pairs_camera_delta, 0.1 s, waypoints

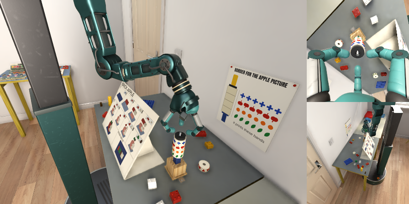R 100 105 553, -2 89 46, -75 -32 58, 45, tips 0 -31 136, 27 16 136, -27 15 136. Base. Camera 1304, 2 -88 -47

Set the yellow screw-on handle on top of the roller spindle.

position x=-29 y=-82 z=+25 rotation rx=+0.1 ry=+0.6 rz=+0.4 grip=+1 thumb thumb_x=+0 thumb_y=+0 thumb_z=+0 index index_x=+0 index_y=+0 index_z=+1 middle middle_x=+0 middle_y=+0 middle_z=+1 | base forward=+0 left=+0 turn_left=+0.0
